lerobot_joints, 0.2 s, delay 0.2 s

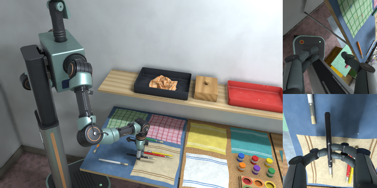R joints -23 48 104 42 -80 -38, 302 -447 822, -5 -4 -100, 65 76 -6, 6, tips 0 -13 129, 12 11 131, -12 11 130. L joints -48 -7 126 31 -74 80, 186 92 834, 14 -54 -83, 1 -84 55, 59, tips 0 39 146, 12 -38 146, -12 -38 146. Torso joints 810. Base. Camera -216 -1330 1975, 42 71 -56, 87 -49 2
{"right_j1.pos": -23.2, "right_j2.pos": 47.6, "right_j3.pos": 104.5, "right_j4.pos": 42.5, "right_j5.pos": -80.0, "right_j6.pos": -38.3, "right_grip.pos": 5, "right_thumb_x.pos": 0.0, "right_thumb_y.pos": -12.8, "right_thumb_z.pos": 129.3, "right_index_x.pos": 11.5, "right_index_y.pos": 10.8, "right_index_z.pos": 130.7, "right_middle_x.pos": -11.5, "right_middle_y.pos": 10.7, "right_middle_z.pos": 130.4, "left_j1.pos": -48.4, "left_j2.pos": -6.5, "left_j3.pos": 126.0, "left_j4.pos": 30.5, "left_j5.pos": -73.6, "left_j6.pos": 80.1, "left_grip.pos": 47, "left_thumb_x.pos": 0.0, "left_thumb_y.pos": 38.8, "left_thumb_z.pos": 145.6, "left_index_x.pos": 11.5, "left_index_y.pos": -37.7, "left_index_z.pos": 146.4, "left_middle_x.pos": -11.5, "left_middle_y.pos": -37.7, "left_middle_z.pos": 146.4, "t1.pos": 810.4, "forward.pos": 0.0, "left.pos": 0.0, "turn_left.pos": 0.0}

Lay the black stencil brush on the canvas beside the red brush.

{"right_j1.pos": -7.7, "right_j2.pos": 39.9, "right_j3.pos": 91.9, "right_j4.pos": 39.3, "right_j5.pos": -84.2, "right_j6.pos": -47.4, "right_grip.pos": 0, "right_thumb_x.pos": 0.0, "right_thumb_y.pos": -10.1, "right_thumb_z.pos": 127.8, "right_index_x.pos": 11.5, "right_index_y.pos": 9.3, "right_index_z.pos": 129.3, "right_middle_x.pos": -11.5, "right_middle_y.pos": 8.5, "right_middle_z.pos": 129.1, "left_j1.pos": -48.4, "left_j2.pos": -6.5, "left_j3.pos": 126.0, "left_j4.pos": 30.6, "left_j5.pos": -73.6, "left_j6.pos": 80.2, "left_grip.pos": 47, "left_thumb_x.pos": 0.0, "left_thumb_y.pos": 39.1, "left_thumb_z.pos": 145.6, "left_index_x.pos": 11.5, "left_index_y.pos": -38.0, "left_index_z.pos": 146.4, "left_middle_x.pos": -11.5, "left_middle_y.pos": -38.0, "left_middle_z.pos": 146.4, "t1.pos": 810.4, "forward.pos": -0.1, "left.pos": -0.2, "turn_left.pos": 0.0}
